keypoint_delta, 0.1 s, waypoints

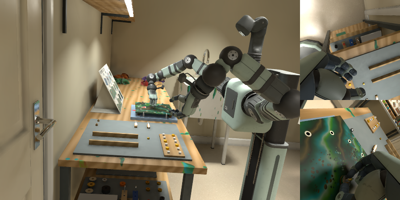R 64 452 1610, 0 100 1, 16 1 -99, 7, tips 15 24 90, 15 50 91, 6 36 61, -8 34 54. L 101 232 873, -61 24 76, -15 -97 19, 25, tips 12 -21 105, 18 -58 106, 4 -58 106, -10 -58 102. Base. Camera 500, 2 24 97, 100 -9 0

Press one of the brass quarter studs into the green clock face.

R500500500502499493496499506t500508497i501493497m500500497r500500498 L500500500500495501501504500t500500500i500500500m500500500r499500500 B500499500
